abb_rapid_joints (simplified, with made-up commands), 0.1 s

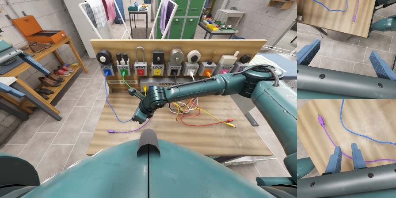R joints 83 21 -102 115 62 -54 32, 369 65 112, 17 45 -88, 94 -35 0, 23. L joints -6 128 -8 96 -25 76 83, 380 402 324, 0 -44 -90, -100 0 0, 110. Torso joints 418. Base. Head 0 49. Camera 108 0 543, 66 0 -75, 0 -100 0
T_ROB_R: MoveAbsJ [83.0,21.4,-102.4,115.1,62.4,-53.9,32.2], v10, fine, tool0;
T_ROB_R: g_MoveTo 22.9;
T_ROB_L: MoveAbsJ [-5.6,128.3,-8.3,95.8,-25.3,76.3,82.6], v10, fine, tool0;
T_ROB_L: g_MoveTo 110.0;
Set_torso [418.2];
Set_base [0.0,0.0,0.0];
Set_head [0.0,48.8];

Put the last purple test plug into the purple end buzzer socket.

T_ROB_R: MoveAbsJ [81.0,13.0,-103.1,109.6,61.0,-53.6,32.8], v400, fine, tool0;
T_ROB_L: MoveAbsJ [-5.6,128.2,-8.3,95.8,-25.4,76.2,82.5], v10, fine, tool0;
Set_torso [419.2];
Set_base [0.0,-0.1,0.0];
